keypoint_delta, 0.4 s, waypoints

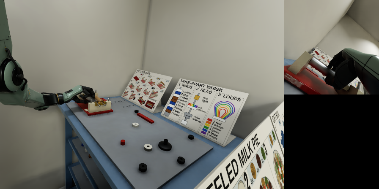R -302 292 874, 66 50 56, 38 -86 33, 25, tips 20 33 148, 31 77 150, 9 77 150, -13 51 67. Base. Camera 370, 3 25 97, 99 -13 0

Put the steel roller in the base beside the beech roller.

R500500500498505498501497501t500499500i500501500m500501500r500500500 B500500500
